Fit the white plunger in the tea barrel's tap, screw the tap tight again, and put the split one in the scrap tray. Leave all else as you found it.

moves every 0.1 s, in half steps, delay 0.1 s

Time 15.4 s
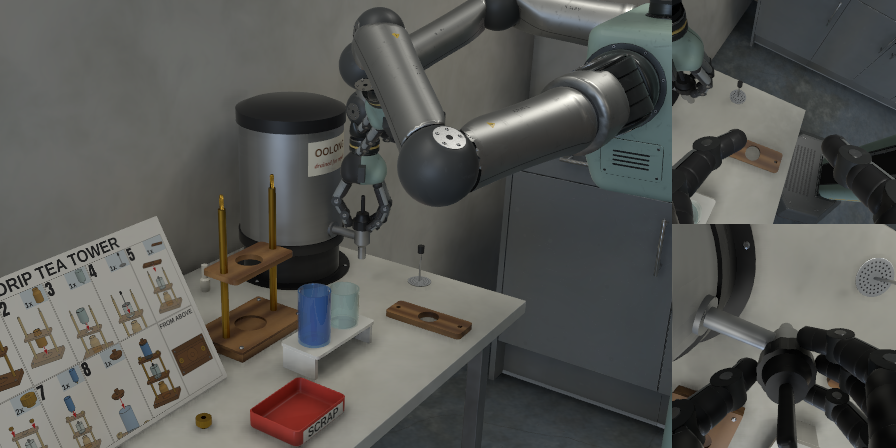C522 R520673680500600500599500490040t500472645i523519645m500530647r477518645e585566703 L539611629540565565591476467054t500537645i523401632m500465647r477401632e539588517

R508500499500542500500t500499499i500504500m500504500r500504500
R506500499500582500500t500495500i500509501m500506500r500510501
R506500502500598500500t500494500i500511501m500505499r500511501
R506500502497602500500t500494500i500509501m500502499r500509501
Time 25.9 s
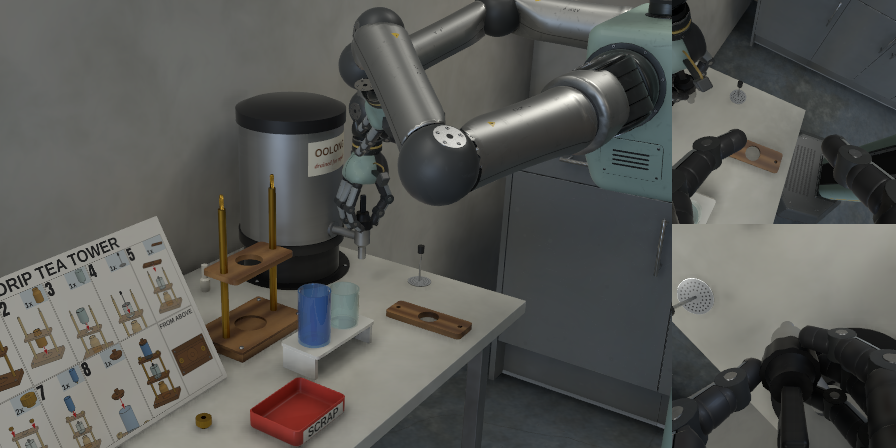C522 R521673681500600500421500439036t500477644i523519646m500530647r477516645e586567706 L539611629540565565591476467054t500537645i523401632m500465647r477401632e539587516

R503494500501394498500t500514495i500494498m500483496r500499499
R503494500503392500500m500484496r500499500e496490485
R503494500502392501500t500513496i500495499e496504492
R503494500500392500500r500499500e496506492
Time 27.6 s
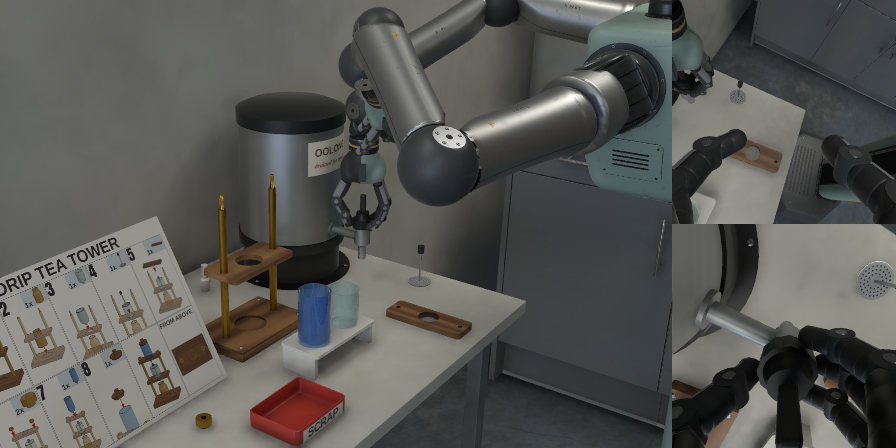C522 R520673680500600500600500494037t500475645i523519646m500529647r477517645e585564702 L539611629540565565591476467054t500537645i523401632m500465647r477401632e539587516

R507498500
R507498500t500499500i500502500m500501500r500502500
R507500500i500502500m500502500r500502500
R507500500500508500500t500499499i500504500m500504500r500504500
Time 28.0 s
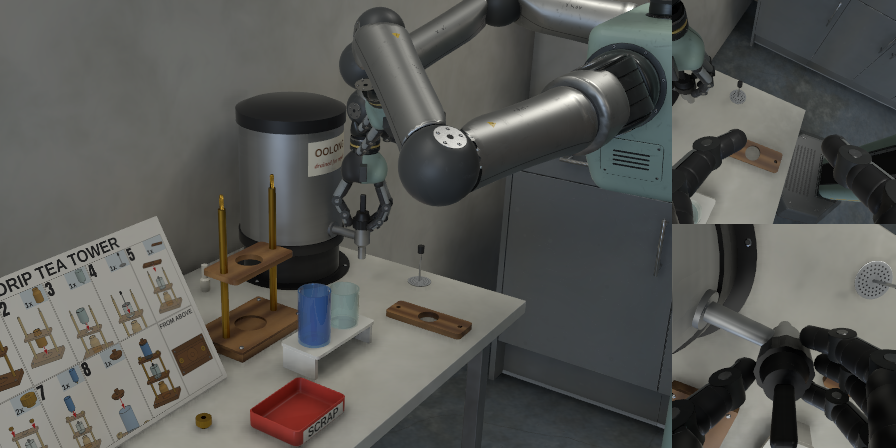C522 R520673680500600500600500494041t500471645i523521646m500530647r477518645e585564702 L539611629540565565591476467054t500537645i523401632m500465647r477401632e539587516

R506500502500542500500t500495499i500509500m500506499r500510500
R506500502500582500500t500494499i500510500r500512501
R503500502499600502500t500494499m500502499
R503498502499602502500t500497500i500505500r500506501
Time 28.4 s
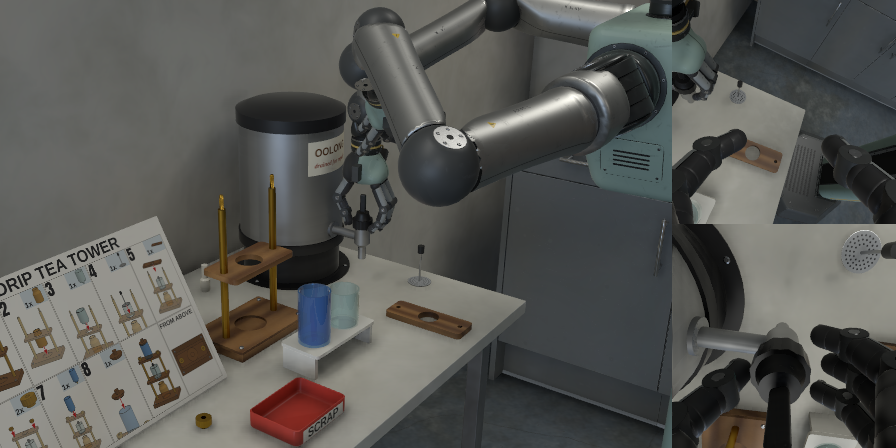C522 R521673680500600500584500446052t500466645i523530646m500535646r477529646e585568705 L539611629540565565591476467054t500537645i523401632m500465647r477401632e539587516

R503498502500602500500t500499500m500498500
R503498500500602500500t500501500m500497500
R503500500499602502500
R503500502497604500500e500512497
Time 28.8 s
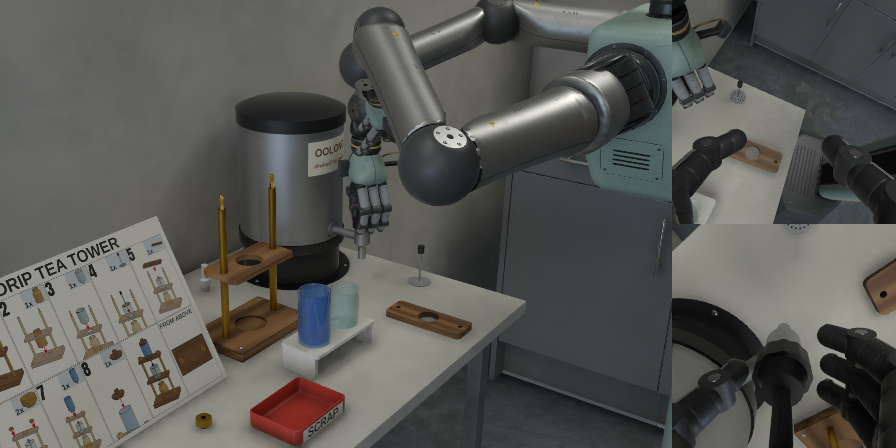C522 R521673680500600500522501402050t500465644i523532646m500533646r477532646e586575707 L539611629540565565591476467054t500537645i523401632m500465647r477401632e539587516

R503498502498602499500e496500492
R503496500500600500500e496502495
R503498500499600502500e498504499
R503498502499602502500e500506497
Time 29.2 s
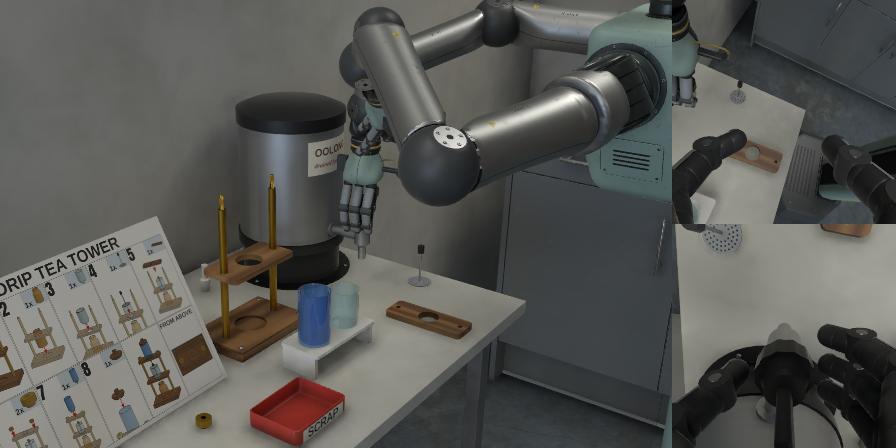C522 R521673680500600500448500415050t500465644i523532646m500533646r477532646e586575707 L539611629540565565591476467054t500537645i523401632m500465647r477401632e539587516

R503498502500602500500e496502495
R503498500500602500500e496498492
R503496500499602502500e498500496
R504500501497600500500e498506496 Le498504503
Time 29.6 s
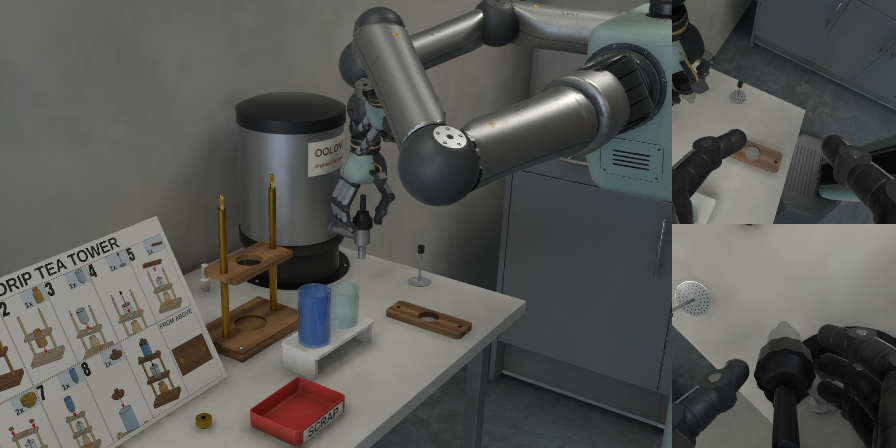C522 R521673680500600501403500475050t500465644i523532646m500533646r477532646e585575707 L539611629540565565591476467054t500537645i523401632m500465647r477401632e539587516

R503500502497602500500
R502498501499602502500
R502496501500602500500e495508496
R504500501500594500500
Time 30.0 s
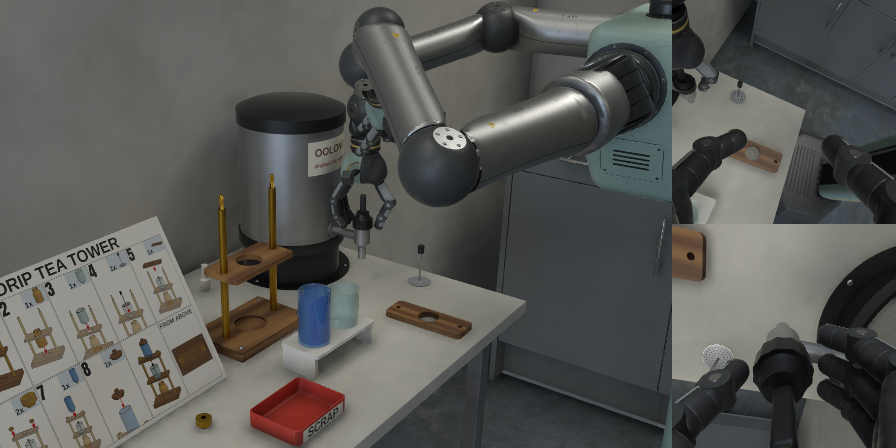C522 R521673681500600500414500550050t500465644i523532646m500533646r477532646e586578708 L539611629540565565591476467054t500537645i523401632m500465647r477401632e539588517

R503498500500560500500
R504498501
hold
hold
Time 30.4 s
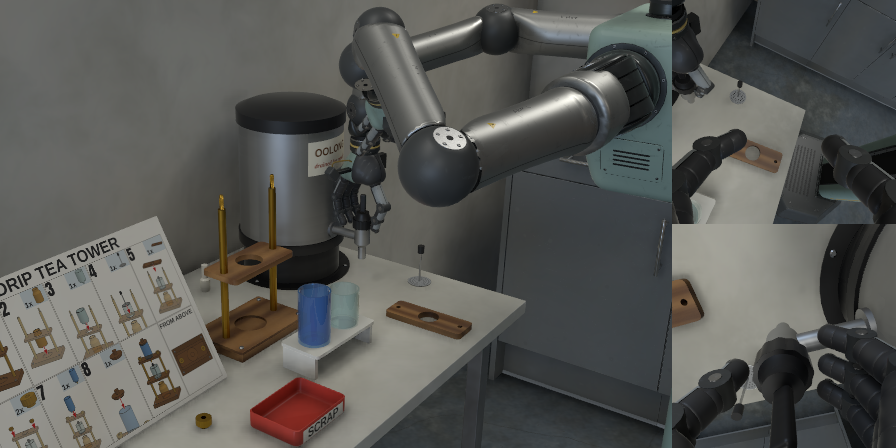C522 R520673681500600500430500571050t500465644i523532646m500533646r477532646e586579708 L539611629540565565591476467054t500537645i523401632m500465647r477401632e539588517

R504498501t500501500i500499500m500499500r500499500
R506498499t500505500i500496500m500495500r500495500
R507498497t500508500i500492500m500492500r500492500
Rt500511500i500490500m500490500r500491500
R506500499t500504500i500496500m500499500r500496500
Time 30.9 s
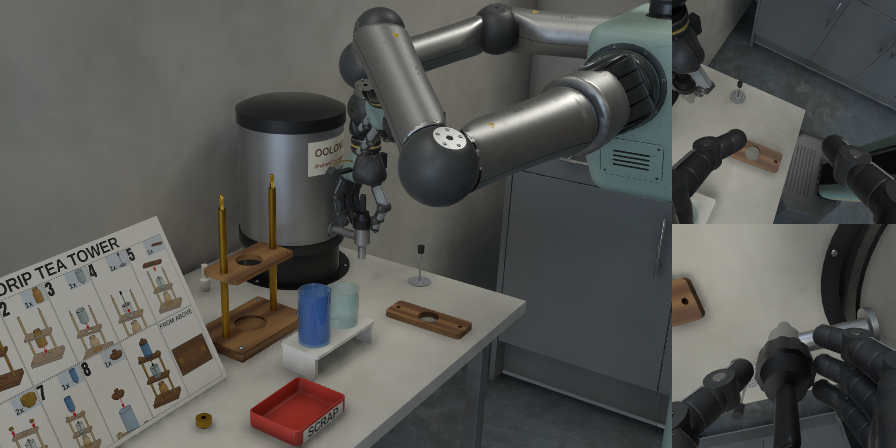C522 R521673680500600500430500571039t500471645i523526646m500528647r477525646e586579708 L539611629540565565591476467054t500537645i523401632m500465647r477401632e539588517

R507500497500498500500i500496501m500501500r500496501
R507498497500478500500t500504499i500499500m500496499r500499500e497490498
R506498499500454500500t500512497i500495499m500490498r500495499
R504498501500426500500t500520493i500492497m500485497r500491497
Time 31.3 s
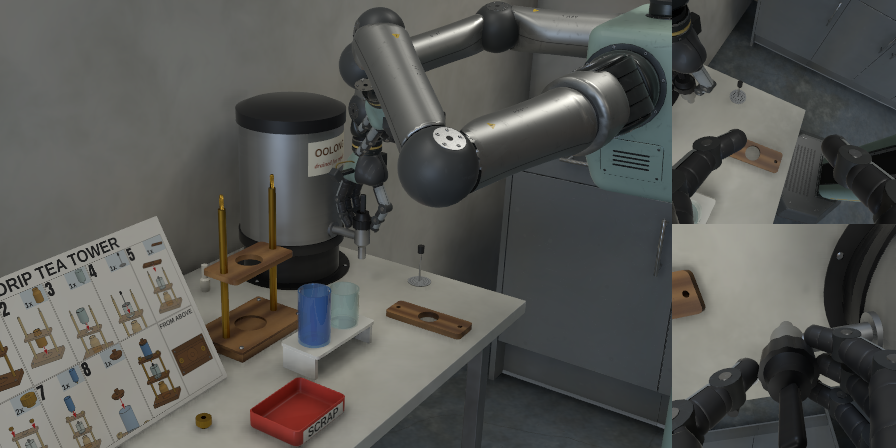C522 R521673680500600500419500558038t500474644i523522646m500530647r477522646e586577708 L539611629540565565591476467054t500537645i523401632m500465647r477401632e539588517

R504498501500404500500t500520492i500491497m500484496r500491497
R503496502500394500500t500520492i500490497m500481495r500492497e499468492
R503496502500392500500t500519493r500495498
R503494502500394500500r500496499
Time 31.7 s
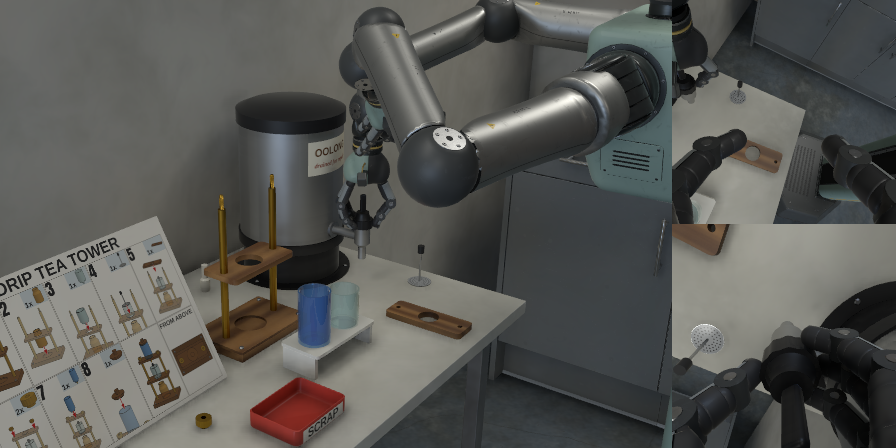C522 R521673681500600500401500485035t500477644i523521645m500530647r477516644e586571707 L539611629540565565591476467054t500537645i523401632m500465647r477401632e539588517

R502494501500394500500t500518494i500492498r500497500
R503494500501392498500
R503494500503394500500
R503494500502394501500t500517494i500493498m500481496r500498499
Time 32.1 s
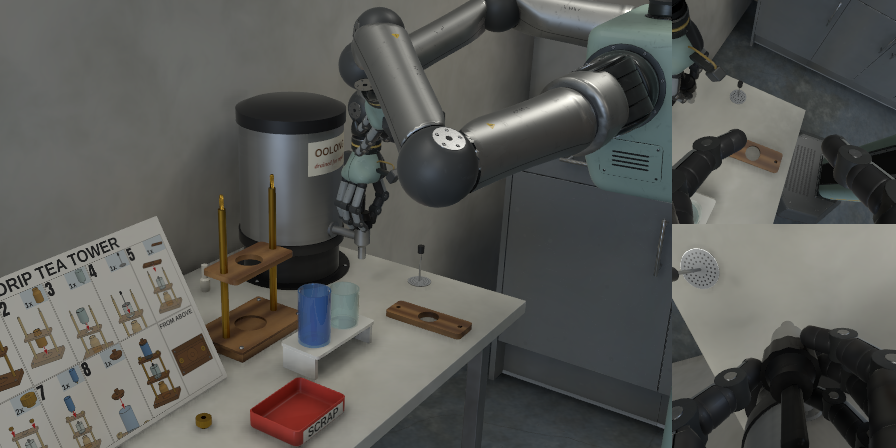C522 R521673681500600501442500418036t500477644i523520646m500530647r477516645e585566704 L539611629540565565591476467054t500537645i523401632m500465647r477401632e539588517

R503494500500392500500t500516494i500494498m500482496e497494490
R503494500501392498500t500515495m500483496r500499499e496508495
R503494500501392498500t500514495i500495499e496508492
R504494498501394498500e496508492
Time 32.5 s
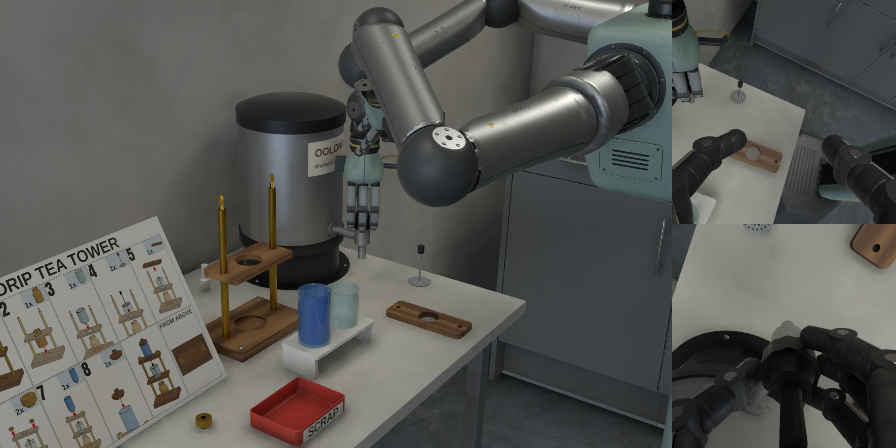C522 R520673681500600500520500402036t500476644i523520646m500530647r477516645e585565703 L539611629540565565591476467054t500537645i523401632m500465647r477401632e539588516

R504494498502394501500m500484496r500499500
R504494498502394501500t500514495e497500493
R504494498502392501500e496508495
R506494499501394498500i500496499r500500499e496508492
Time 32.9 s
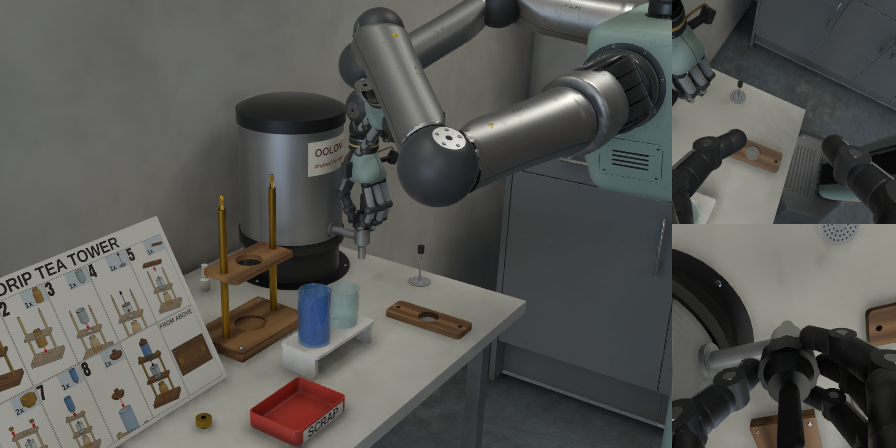C522 R520673681500600500585500447036t500476644i523520646m500529647r477516645e585565703 L539611629540565565591476467054t500537645i523401632m500465647r477401632e539588516

R506494499503402500500e497500490
R504494501502440501500
R504494501500478500500
hold
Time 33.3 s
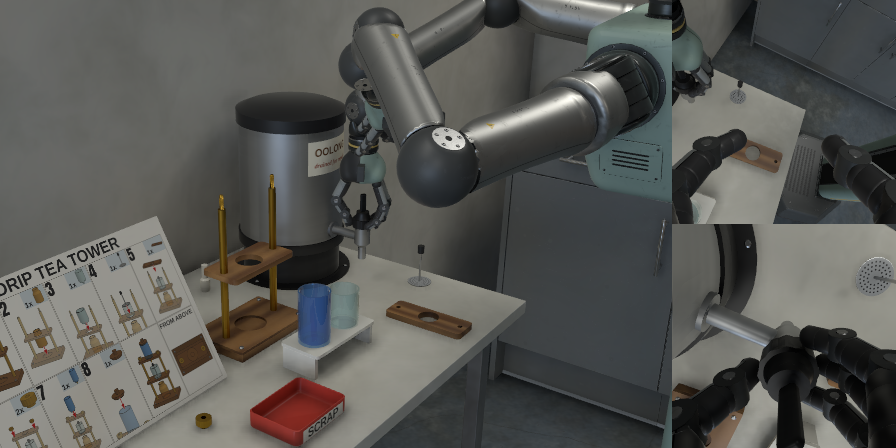C522 R520672680501600500600500492036t500476644i523520646m500529647r477516644e585565702 L539611629540565565591476467054t500537645i523401632m500465647r477401632e539588517

hold
R506494502t500512497m500488498r500500501
R508496503t500504499i500499499m500496499r500500501
R509496501t500499500i500501500m500501500r500501500
R509498501
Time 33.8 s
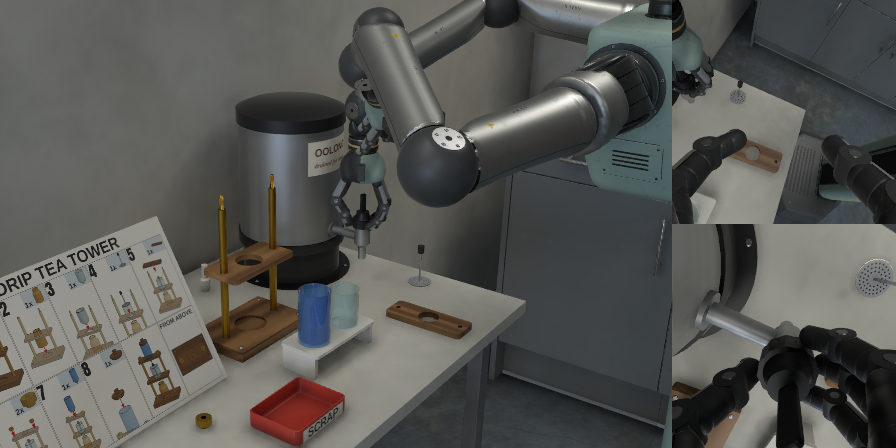C522 R520672680501600500600499492037t500474645i523520646m500529647r477516645e585564702 L539611629540565565591476467054t500537645i523401632m500465647r477401632e539588517

Ri500502500m500502500r500502499
R508500503500508500500t500501499i500502500m500502500r500502500
R508500503499544502500t500499499i500504500m500504500r500504500
R505500504499584502500t500496499i500509500m500506499r500510501
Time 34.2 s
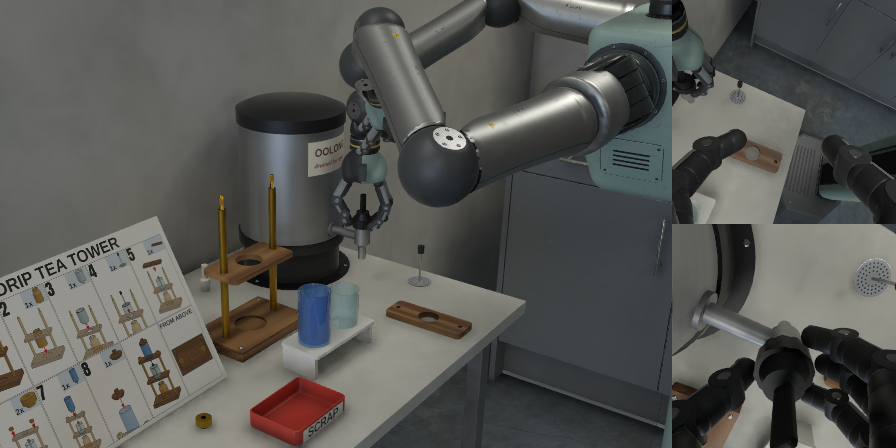C522 R521673680500600500599500487042t500471645i523522646m500531647r477518644e585565704 L539611629540565565591476467054t500537645i523401632m500465647r477401632e539588517

R505500504500602500500t500494500i500510501m500505500r500512502
R505498504500602500500t500494500m500502500r500510502
R504498501500602500500t500497500m500499500r500507501
R502498501500602500500t500499500m500498500
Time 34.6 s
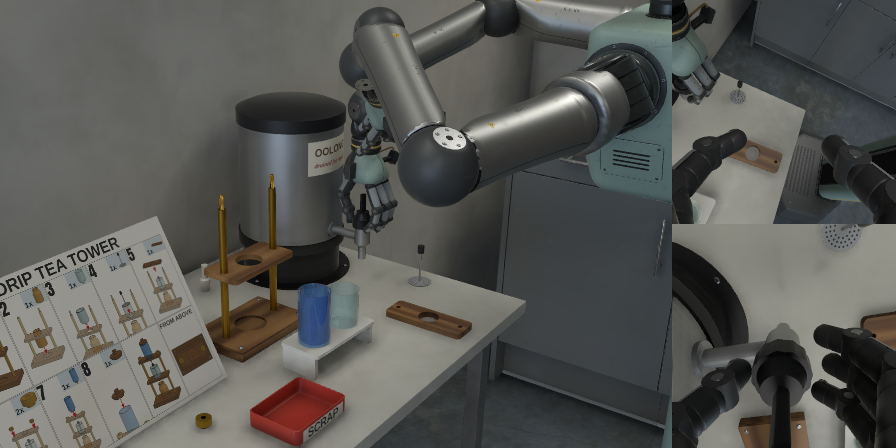C522 R521673680500600500564500423052t500466645i523531647m500536647r477529646e585572707 L539611629540565565591476467054t500537645i523401632m500465647r477401632e539588517

R502500501499602502500t500501500m500497500e499524502
R503500502499600502500e499512502
R504498501498602499500e496504495
R503498500498600499500e495502489
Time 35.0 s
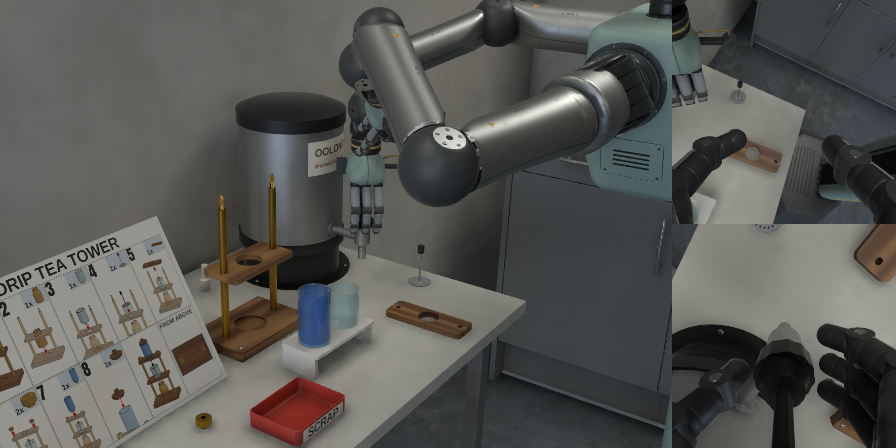C522 R521673681500600500492500400050t500466645i523532647m500533647r477532646e585575707 L539611629540565565591476467054t500537645i523401632m500465647r477401632e539587516

R503498500499600502500e499500492
R502496501499602502500e499500494
R503498502499602502500e498506499
R504500501500602500500e497504498
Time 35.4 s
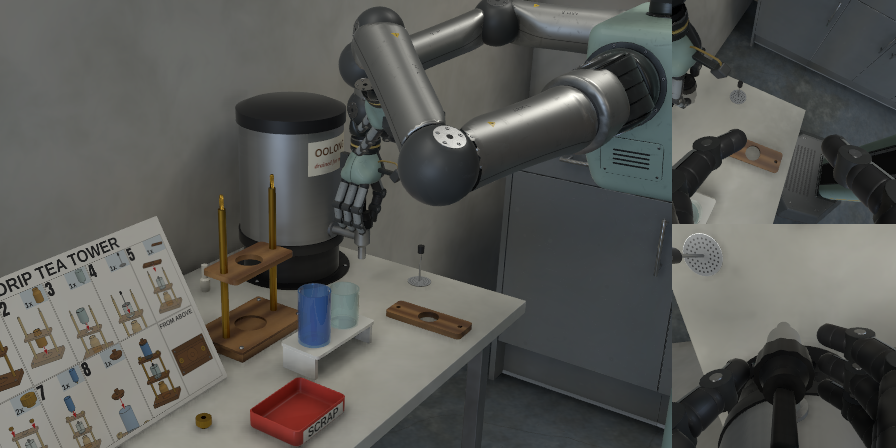C522 R520673680500600500425500434049t500466645i523532647m500533647r477532646e585575707 L539611629540565565591476467054t500537645i523401632m500465647r477401632e539588517

R503498502499600502500e499500492
R503498500497602500500e498504499
R502496501497602500500e498504499
R504500501500602500500e496508495
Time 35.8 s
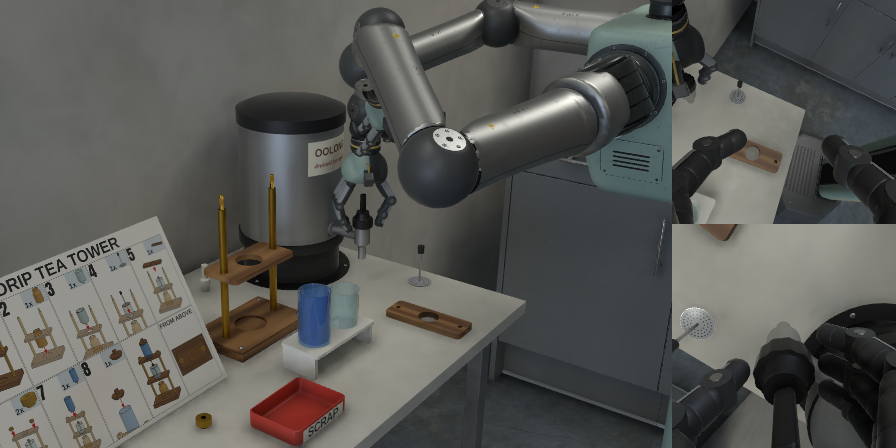C522 R520672681500600500400500505049t500466645i523532647m500533647r477532646e586575707 L539610629540565565591476467054t500537645i523401632m500465647r477401632e539588517

R504498501500600500500
R502496501499594502500
R503500502499558502500
R504500501500520500500
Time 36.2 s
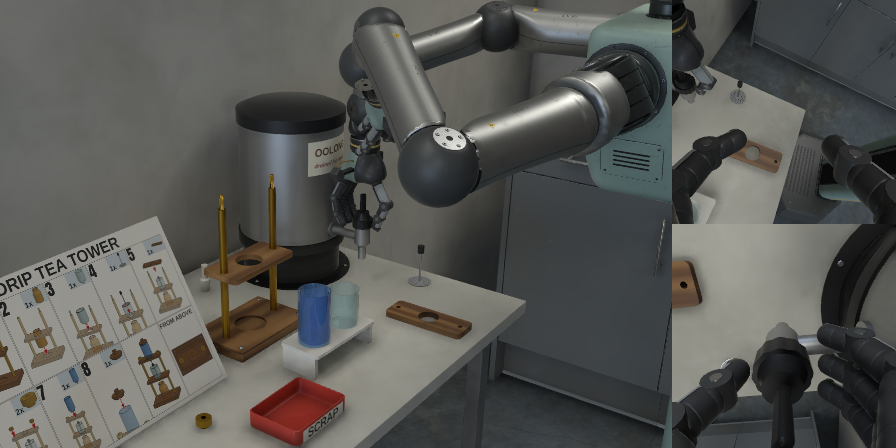C522 R520673681500600500427500569049t500466645i523532647m500533647r477532646e586579708 L539611629540565565591476467054t500537645i523401632m500465647r477401632e539588517

hold
hold
R504498498t500501500i500498499m500498499r500499500
Rt500505500i500494499m500494499r500495500
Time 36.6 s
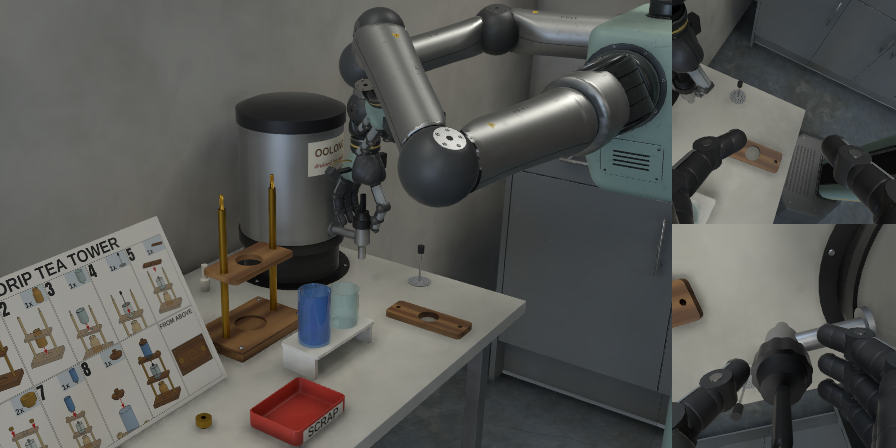C522 R520673681500600500430500571049t500466645i523532647m500533647r477532646e586579708 L539611629540565565591476467054t500537645i523401632m500465647r477401632e539588517

R506498499t500508500i500491500m500491500r500492500
R507498497t500510500i500496500m500490500r500490500
Rt500505500i500496500m500501500r500496500
R507498497500496500500t500499500i500496500r500496500
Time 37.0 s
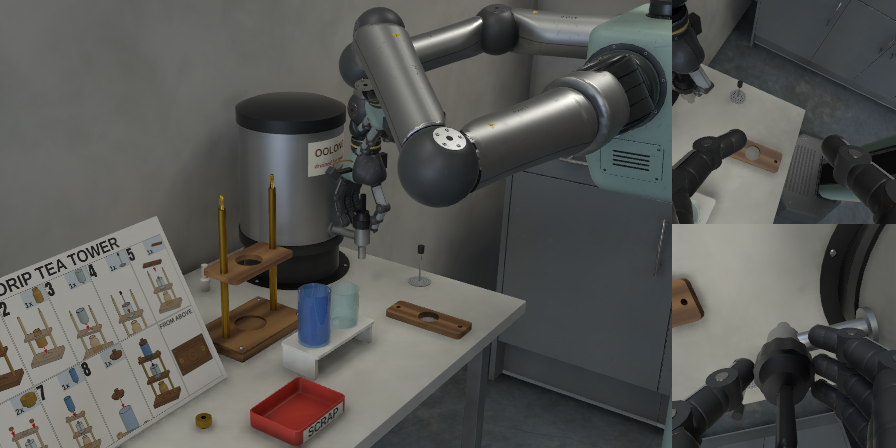C522 R521673680500600500430500571038t500472645i523525646m500528647r477524646e586579708 L539611629540565565591476467054t500537645i523401632m500465647r477401632e539588517

R506498499500478500500t500507498i500496499m500493498r500498499
R504498501500454500500t500516495i500493498m500488498r500494498e497484493
R504496501500424500500t500522492i500491497m500484497r500491497
R504496501500402500500
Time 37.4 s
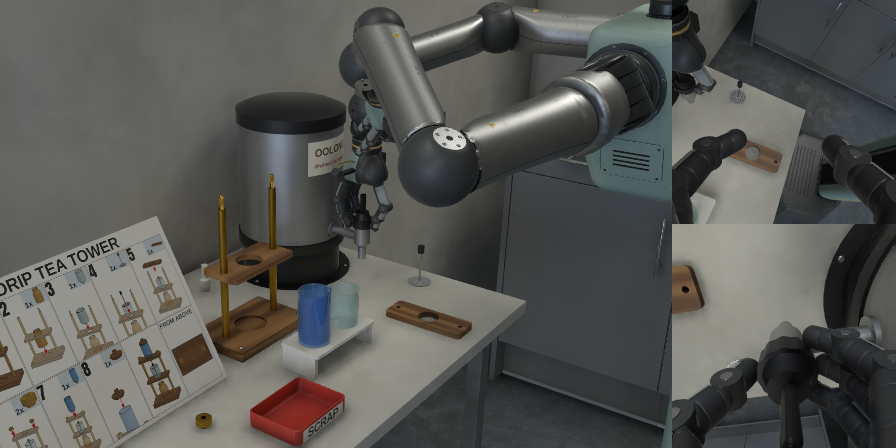C522 R521673680500600500419500558037t500475644i523521646m500529647r477521645e586577708 L539611629540565565591476467054t500537645i523401632m500465647r477401632e539588517

R503496502500394500500t500520493i500491498m500481496r500494499
R503496502500392500500t500519493m500480495e496470485
R502496501500392500500
R502496501500392500500t500517493r500497499
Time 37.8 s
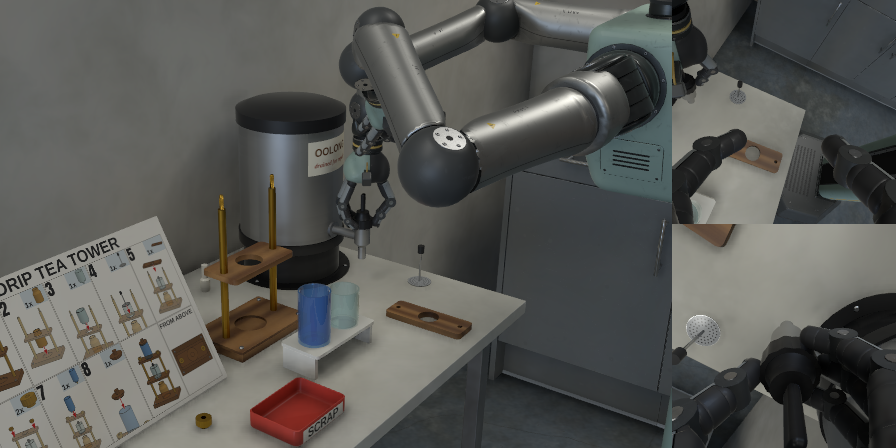C522 R521673681500600500403500474036t500477644i523520646m500530647r477516644e586570707 L539611629540565565591476467054t500537645i523401632m500465647r477401632e539588517

R503494500501394498500t500517494i500493498m500481495r500498499
R503494500503394500500t500516495r500499500
R503494500502392501500t500515495m500482496
R504494501500392500500i500494498e497494490
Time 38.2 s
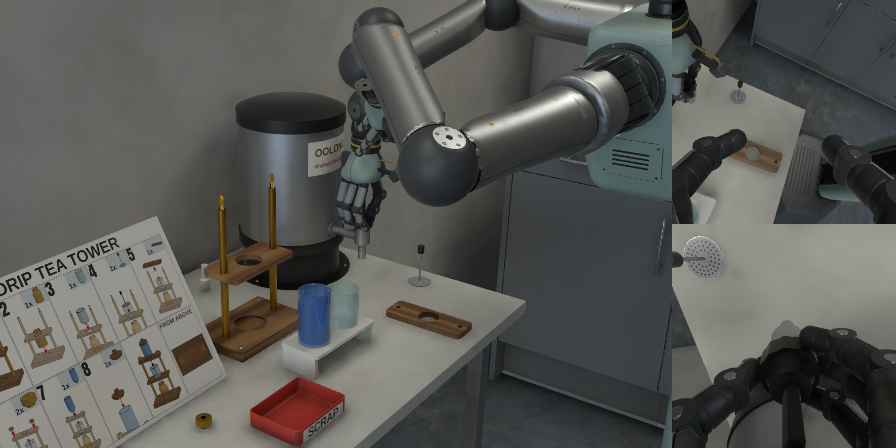C522 R521673681500600500452500412036t500476644i523520646m500530647r477516645e586564704 L539611629540565565591476467054t500537645i523401632m500465647r477401632e539588516

R504494501501392498500t500515495m500483496e496506492
R503494500501392498500t500514495i500495499r500499500e496508492
R503494500503392500500e495504489
R503494500502392501500i500496499m500484496r500500499e496506492
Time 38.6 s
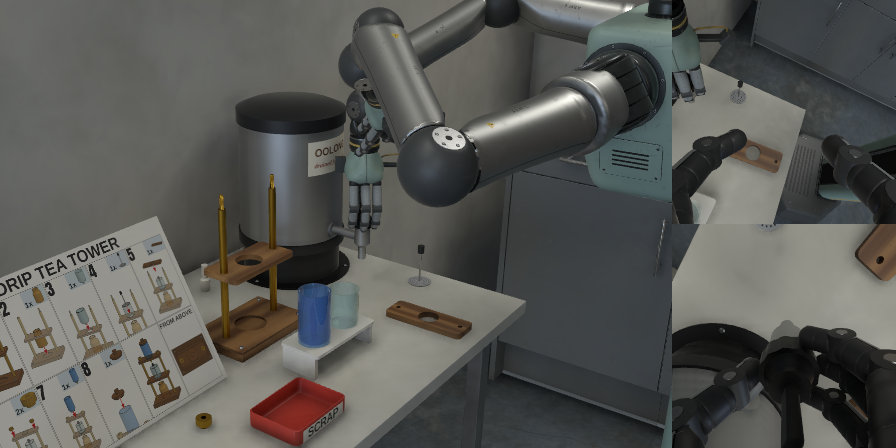C522 R520672681500600500531500405036t500476644i523519646m500530647r477516645e585565703 L539611629540565565591476467054t500537645i523401632m500465647r477401632e539588516

R506494499502392501500t500513496e496504492
R506494499503392500500r500501500e497502493
R504494498503394500500e496508492
R503494500502400501500
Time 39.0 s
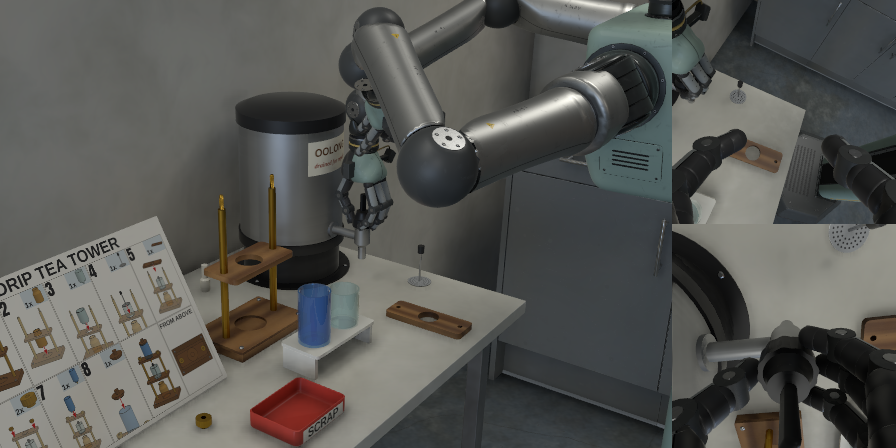C522 R520672680500600500591500458036t500475645i523519646m500529647r477516644e585565703 L539611629540565565591476467054t500537645i523401632m500465647r477401632e539588517

R504494501502438501500e497500493
Rt500513496i500497499m500486497
R503498502500498500500
Rt500512496
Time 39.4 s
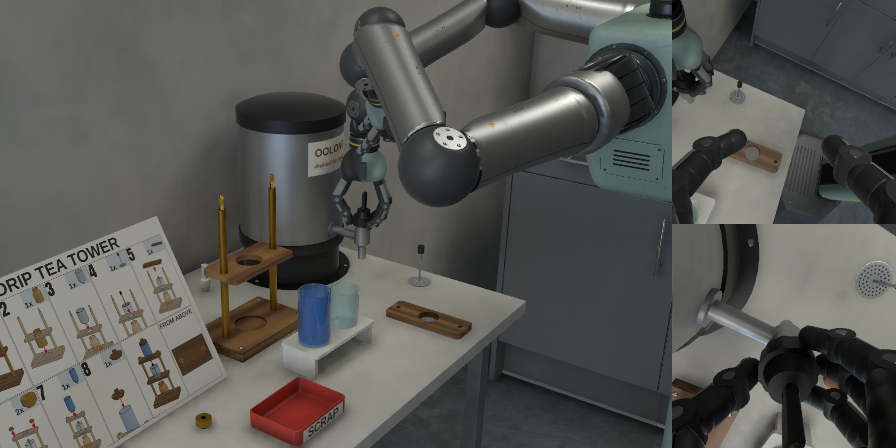C522 R520672680500600500600500494036t500476645i523519646m500529647r477517645e585565703 L539611629540565565591476467054t500537645i523401632m500465647r477401632e539588517

hold
hold
R504478501 L504498501t500498500i500497497m500502500r500497497
R504458501 L503500507t500495500m500505500
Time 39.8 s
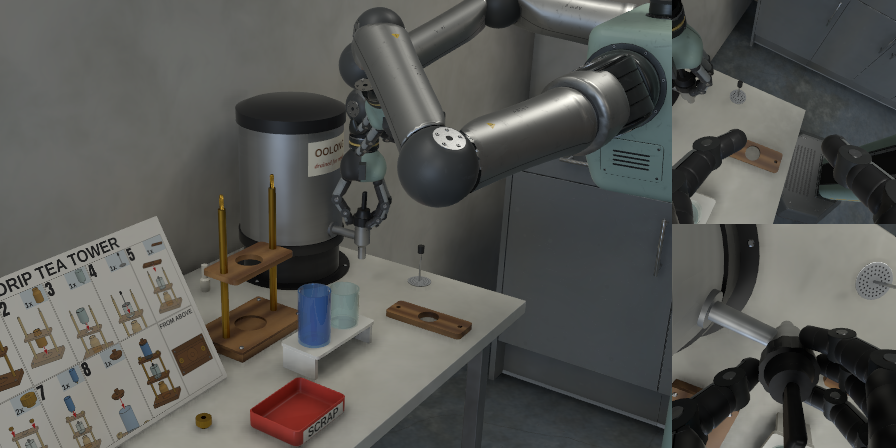C522 R520671680500600500600500494036t500476645i523520646m500530647r477517645e585564703 L539611629540565565591476467054t500537645i523401632m500465647r477401632e539588517

R514448501499500504500 L499510522504498505500t500491500m500509500
R530452499500502507500 L495524541509494511500t500489500m500511500
R558466502501504516500e543478578 L488538565513490519500t500498499m500503499
R586482500501506526500e560494605 L485548583516486522500t500490498i500498498m500514496r500498498
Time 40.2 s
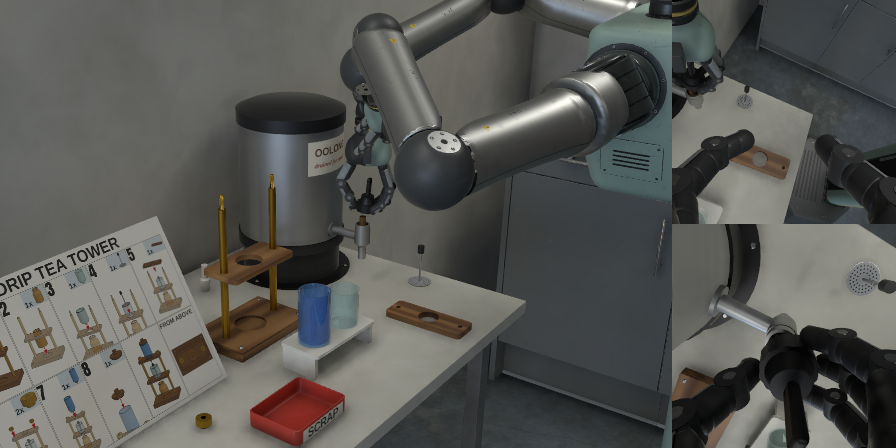C522 R524661680495600501600505493036t500476645i523520646m500530647r477517645e591556713 L537615636535564569593483469037t500529645i523402633m500474647r477402633e537592520

R603490500499506532500e574506613 L484548590518484523500t500498500i500496496m500502500r500496496
R612488499498506533500e576512599 L487544587519480521500t500496501m500503501
R613488497499508532500 L488538578519476518500t500498500m500501501
R610490495499506532500 L491536567516476516500t500489497i500497498m500516495r500497498
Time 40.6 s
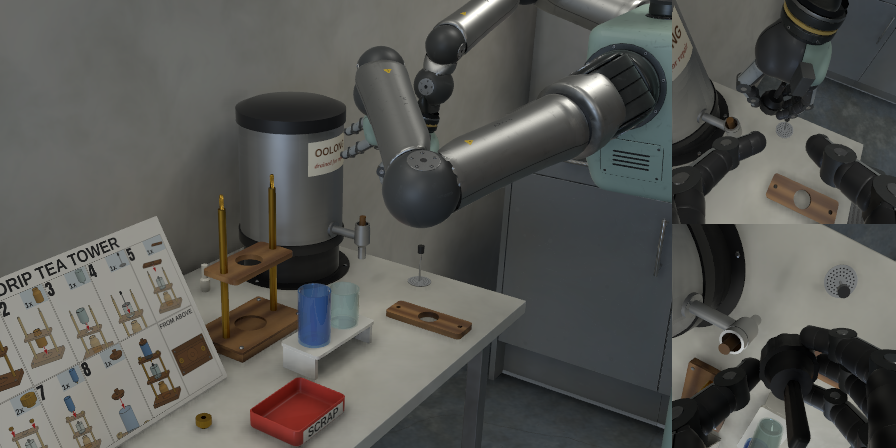C522 R545658681472596501595528488036t500476645i523520646m500530647r477517645e608557735 L533625655516559579598501480029t500525645i523403634m500478646r477403634e534602527

R597492496499506529500 L492532559513474512500t500498500i500495495m500500501r500495495
R578492497498504523500 L494526553512474511500i500496496m500496501r500496496
R557494499498502516500 L496524544510474510500i500497497r500497497
R540498499500502510500 L497524535510472507500m500496501
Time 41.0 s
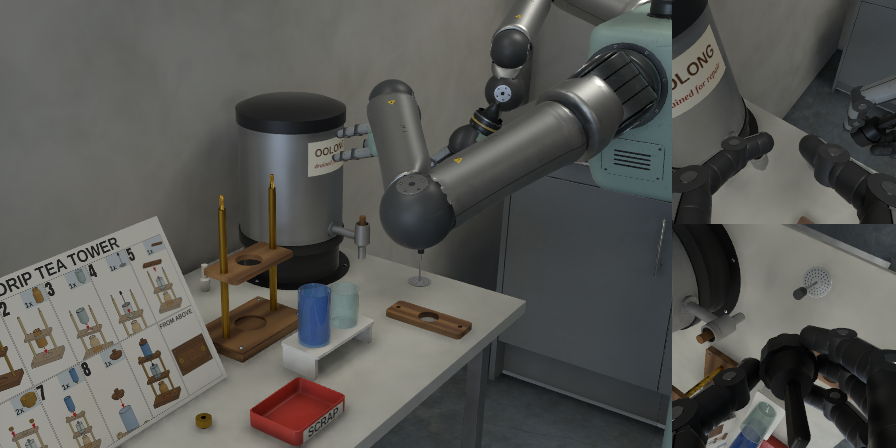C522 R564656680453588502587547484036t500476645i523520646m500530647r477517645e617558743 L530632667496552586599511499023t500521644i523399630m500481646r477399630e534612533

R520500500 L497522528508472503500i500499499r500499499
L498522520506474502500
R503498500 L499522514504474501500
Rm500485496r500499500 L501524508501472498500
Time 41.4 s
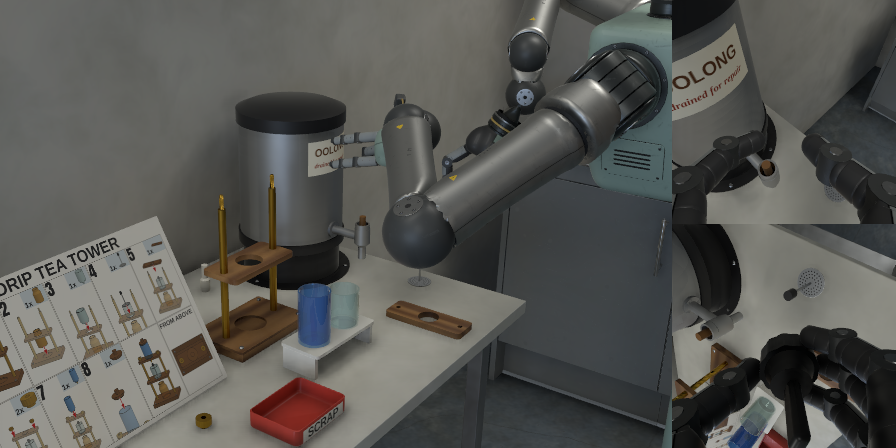C522 R567656680450587502585549483036t500476645i523520646m500530647r477517645e617558743 L528637673477547585597512519026t500522645i523398629m500479647r477398629e536621538

L505522504500474497500
L506522499498474496500
L507526493495474496500e506524522
L507528490496474495500e509524521
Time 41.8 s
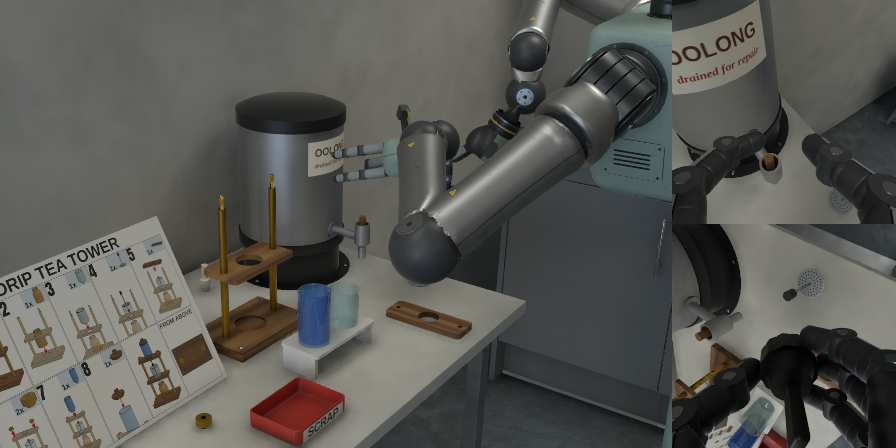C522 R567656681450587502585549483036t500476645i523520646m500530647r477516645e617558743 L529642673464548580593510536026t500522645i523398629m500479647r477398629e538626541

L509530487495474494500e518538526
L509532487493474493500e529550528
L497534500494476491500e531552532
L486542517497478490500e528542530
